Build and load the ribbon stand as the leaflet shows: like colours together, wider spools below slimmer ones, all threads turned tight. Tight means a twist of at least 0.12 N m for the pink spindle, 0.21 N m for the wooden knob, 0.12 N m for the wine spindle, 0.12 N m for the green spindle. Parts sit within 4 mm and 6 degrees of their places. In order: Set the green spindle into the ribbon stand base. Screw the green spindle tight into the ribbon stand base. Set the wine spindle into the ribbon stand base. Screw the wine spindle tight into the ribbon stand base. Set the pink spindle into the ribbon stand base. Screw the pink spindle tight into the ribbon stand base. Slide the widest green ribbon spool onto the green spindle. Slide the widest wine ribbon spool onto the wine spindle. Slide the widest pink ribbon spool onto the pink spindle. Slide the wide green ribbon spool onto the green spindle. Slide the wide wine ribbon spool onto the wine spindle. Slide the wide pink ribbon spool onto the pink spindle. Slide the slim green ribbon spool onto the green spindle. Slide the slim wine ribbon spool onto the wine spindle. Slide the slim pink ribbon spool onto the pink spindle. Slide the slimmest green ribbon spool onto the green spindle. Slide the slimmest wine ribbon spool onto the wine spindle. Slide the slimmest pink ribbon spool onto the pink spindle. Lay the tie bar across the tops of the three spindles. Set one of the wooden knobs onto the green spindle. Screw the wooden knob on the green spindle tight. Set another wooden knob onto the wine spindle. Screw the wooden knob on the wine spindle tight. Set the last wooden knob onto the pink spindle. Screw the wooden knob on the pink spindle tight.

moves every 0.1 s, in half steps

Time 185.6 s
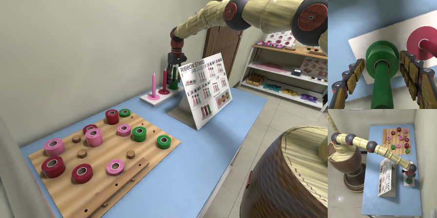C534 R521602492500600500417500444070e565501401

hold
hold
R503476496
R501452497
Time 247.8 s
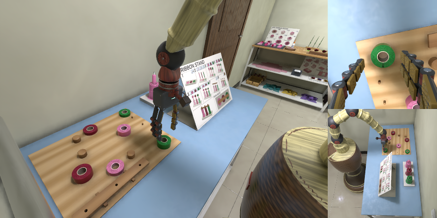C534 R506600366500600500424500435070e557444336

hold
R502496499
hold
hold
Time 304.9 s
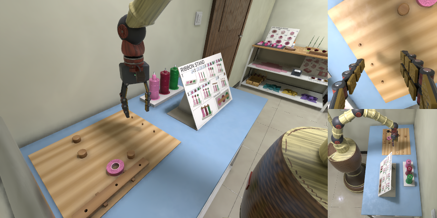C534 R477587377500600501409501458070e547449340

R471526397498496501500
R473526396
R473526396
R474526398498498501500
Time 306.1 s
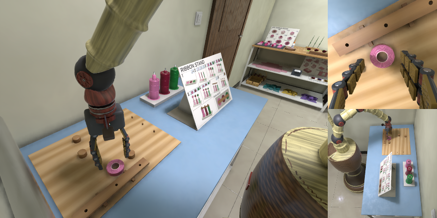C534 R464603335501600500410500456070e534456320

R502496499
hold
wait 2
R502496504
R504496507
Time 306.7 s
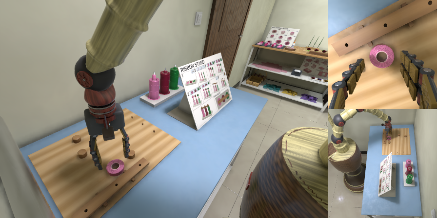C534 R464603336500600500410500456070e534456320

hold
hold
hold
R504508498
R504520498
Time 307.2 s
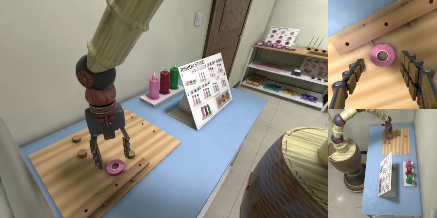C534 R464603336500600500410500456070e534457321

R504536500500502500500
R503540501
R504536500501502502500
R503522501501502502478
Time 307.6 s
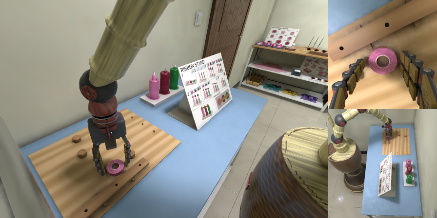C534 R464611336500600500410500457070e531462321

R504512500
R503504501
Re496518500
R503498501
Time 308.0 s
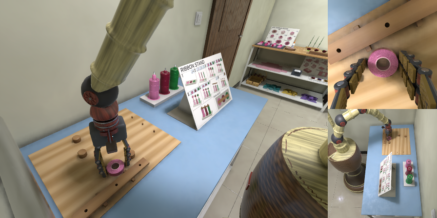C534 R464614336500600500410500457062e530463321

hold
hold
hold
hold
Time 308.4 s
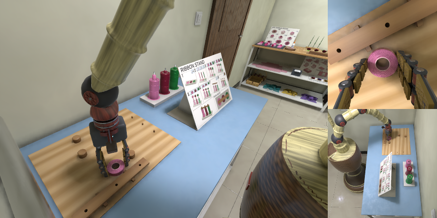C534 R464614336500600500410500457056e530463321

R500478500
R502456504
R504424520
R512410539500500500490
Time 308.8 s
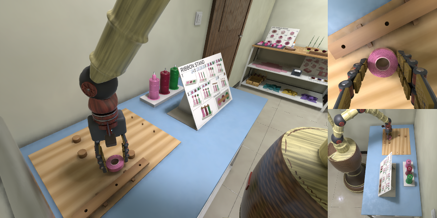C534 R465606337500600500410500457056e533458321

R515410565
R520424582
R522438595
R522448602
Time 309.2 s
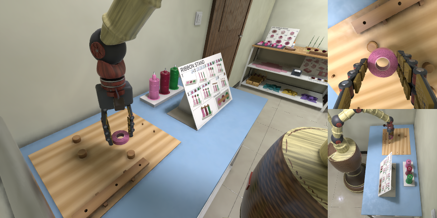C534 R468590352499600500410499457056e542450327

R524456606
R524460606
R526466606
R526468609
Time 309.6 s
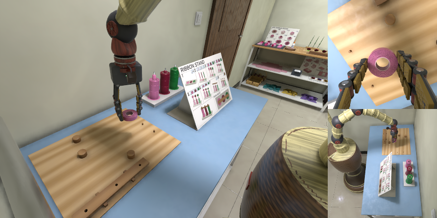C534 R473583374500600500410500457056e546448337

R526470609
R526470609
R526470606
R525468607
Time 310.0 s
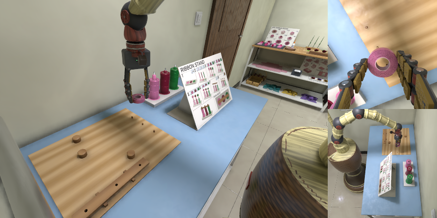C534 R477577396500600500410500457056e550449347

R525470607
R526472609
R526470609
R526468609
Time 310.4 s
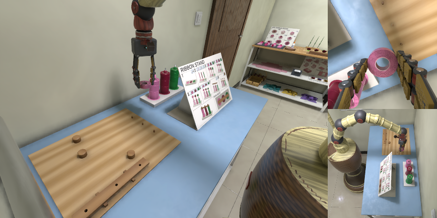C534 R482572419500600500410500457056e552452357

R525470607
R524470606
R524472603
R523474597
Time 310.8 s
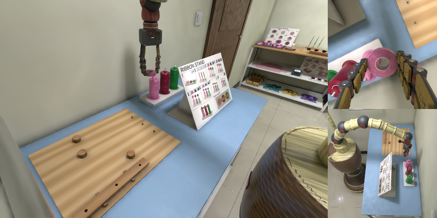C534 R487566441500600500410500457056e553458368

R520482582
R514492563
R511504537
R506510515
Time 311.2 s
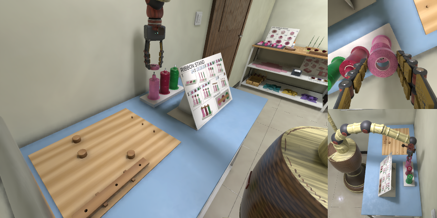C534 R490565455500600500410500457056e554465376

R504506503
hold
R501496497
hold
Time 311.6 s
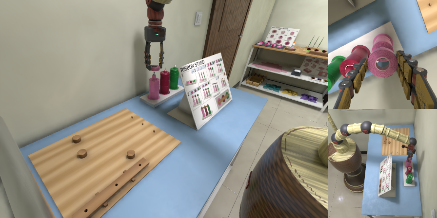C534 R491566456500600500410500457056e554466376

hold
hold
R499496494
hold
R501494493
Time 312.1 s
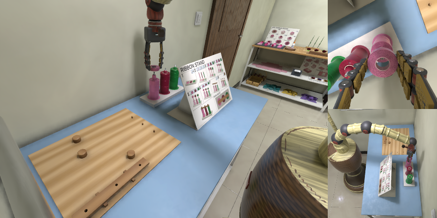C534 R490566456500600500410500457056e554466376

hold
hold
hold
R501510497
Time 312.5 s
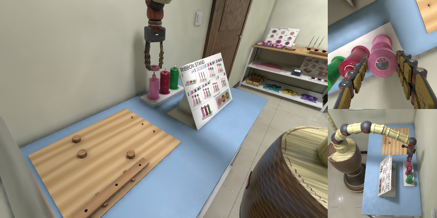C534 R490566455500600500410500457056e554466376

R502524499
R504536498
R502538499
R503542496
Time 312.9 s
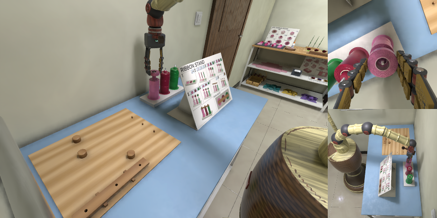C534 R490574456500600500410500457056e553469377

R503540496
R501528497
R501516497
hold
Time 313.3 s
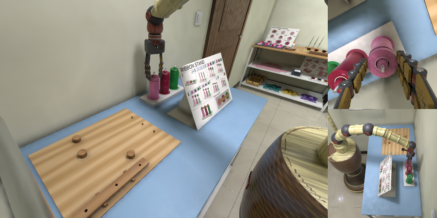C534 R491580456500600500410500457056e552472378

hold
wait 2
R501498497500500500514
hold
hold
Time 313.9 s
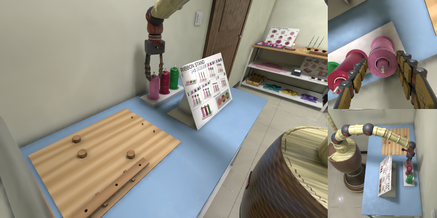C534 R491580456500600500410500457056e552472378

hold
hold
hold
hold
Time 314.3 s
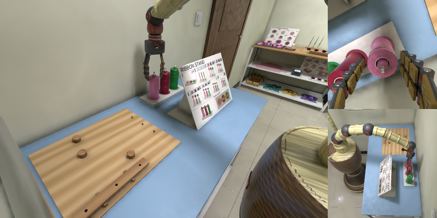C534 R491580456500600500410500457070e552472379

hold
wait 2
R500478496
R500460488500498500476
R497448465500494500500
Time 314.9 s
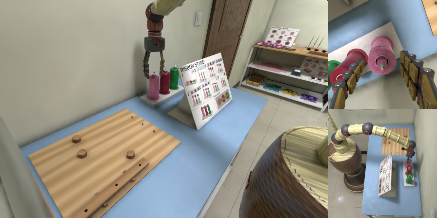C534 R490576455500600500410500456070e552470378

R493454438500490500500
R488474411500482500500
R485492394500472500500
R486512387499460498500
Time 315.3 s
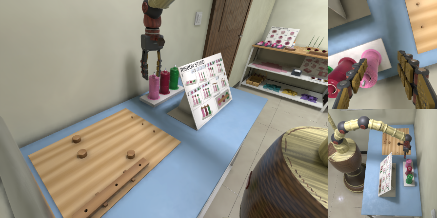C534 R488572436500600501418500443056e553459368

R485518390497452499500
R485522390497448499500
R486524391498446501500
R486524391500444500500
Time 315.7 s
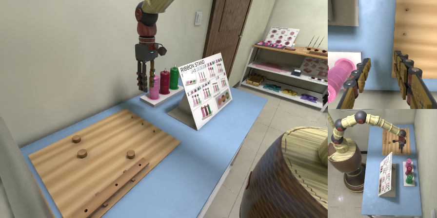C534 R484578414500600501445500417046e552453356

R488524390500444500500
R486522391497446499500
R487524393497446499500
R487524393498446501500
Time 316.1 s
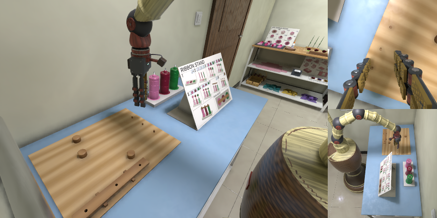C534 R481583392500600501481501402046e550450346

R489524392498444501500
R489524392498446501500
R487524393498446501500
R487524393498446501500
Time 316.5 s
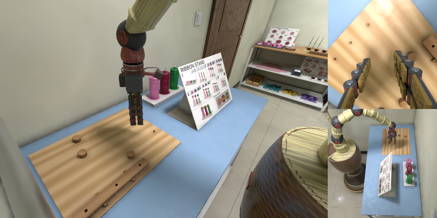C534 R478589370500600501520501402046e547448336

R487522393498444501500
R487524393498446501500
R487524393497446499500
R488524395498448501500
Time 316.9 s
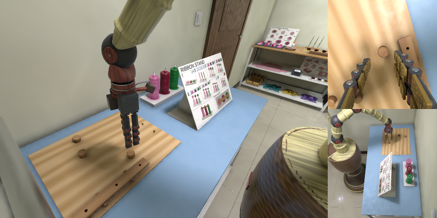C534 R474595347500600500556500417046e544449326

R488524395498454501500
R490524398498464501500
R488522404498472501500
R492518418498484501500
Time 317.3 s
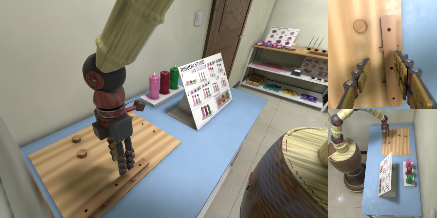C534 R471600327500600501574500433046e540451316

R492512436498492501500
R498506458
R500502475
R500500488498500501500
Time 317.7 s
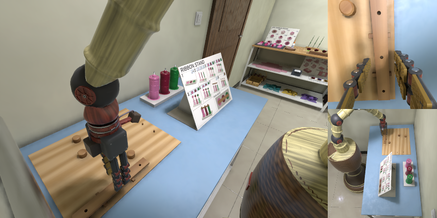C534 R470602319500600500576500435046e538452311

hold
hold
hold
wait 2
R505496504
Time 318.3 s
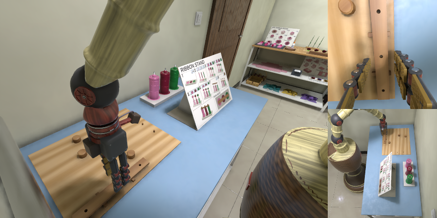C534 R470602318500600500576500435046e538453311

hold
hold
hold
R503508501
R500520500500498500500
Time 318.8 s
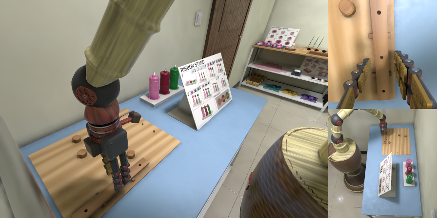C534 R470603319500600500576500435046e537453311

R500536500
R498540501
R501536502
R501522502500500500476
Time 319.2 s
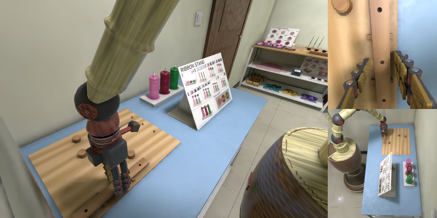C534 R470611319501600500576499435046e533458312

R502510499
R504506500
hold
R503498501
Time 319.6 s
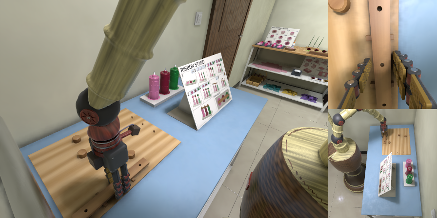C534 R470614319500600500576500435040e532460312

hold
hold
hold
hold
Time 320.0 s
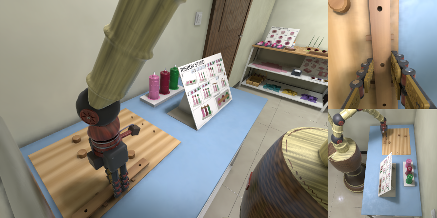C534 R469613319500600500576500435031e532460312

R503476501
R503452505
R502424524
R505412547
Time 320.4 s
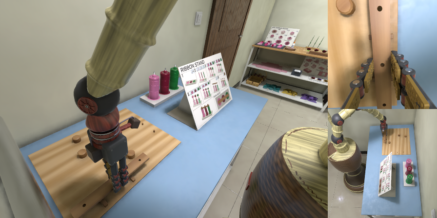C534 R470606321500600500576500435031e536455312

R508414573
R512428592
R514446604
R517458609
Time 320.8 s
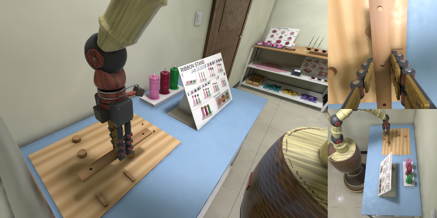C534 R471591338500600499576499435031e543447320

R518464611
R520466612
R524472615
R527476615
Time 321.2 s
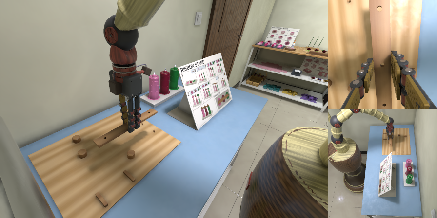C534 R475585361500600499576499435031e548446330

R528478614
R530476613
R534478612
R535478611
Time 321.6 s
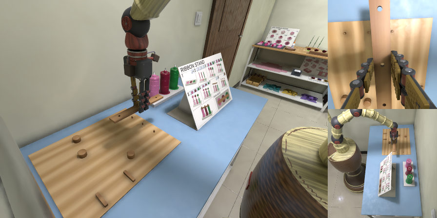C534 R481581384500600499576499436031e551446341

R537478610
R539476609
R542476609
R543476608
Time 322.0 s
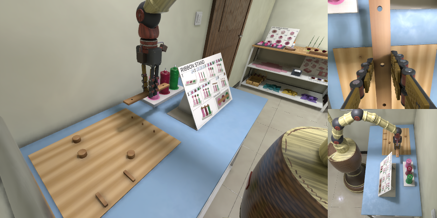C534 R489576406500600499576499435031e555447351

R547478607501502502500
R549478606
R550476605
R551478602502500499500
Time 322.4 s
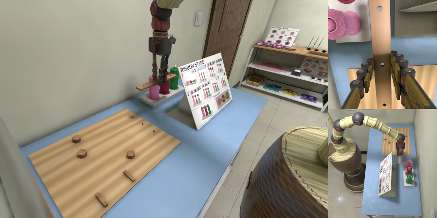C534 R498572428499600499576500435031e560450361

R553476601
R555478600
R556478597
R553480589
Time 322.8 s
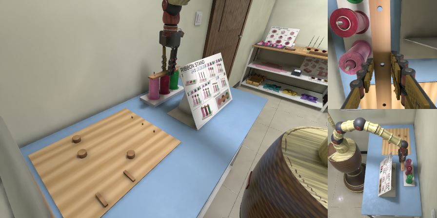C534 R509569449500600499576500435031e564454371

R548480574
R539484559
R526486538
R517490523
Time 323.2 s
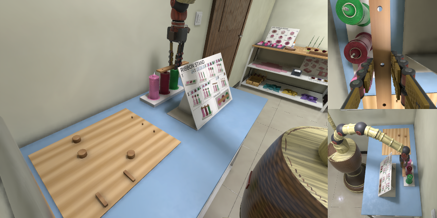C534 R518566463500600499576500435031e568458378

hold
hold
R501496497
hold
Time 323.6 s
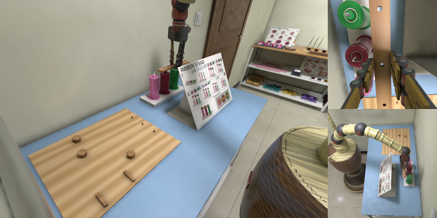C534 R518566464500600500576500435031e568458379

hold
hold
R499496494
hold
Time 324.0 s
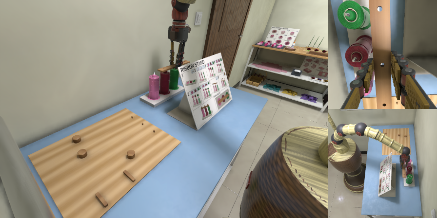C534 R518566464500600500576500435031e568458379

R499496494
hold
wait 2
R493500504
R480504513
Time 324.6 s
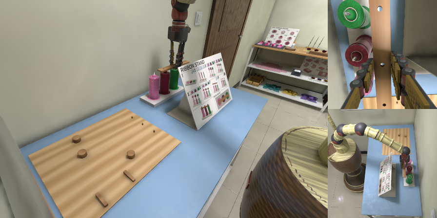C534 R518566464500600500576500435031e568459379

R466510525
R455510534
R455510534
R459508529
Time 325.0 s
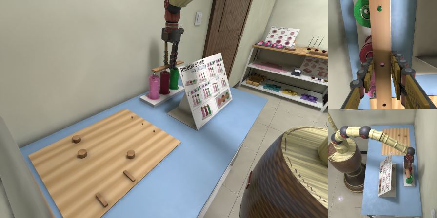C534 R509569471500600499576499435031e562469385

R476508518
R489508508
R498508501
R501510497
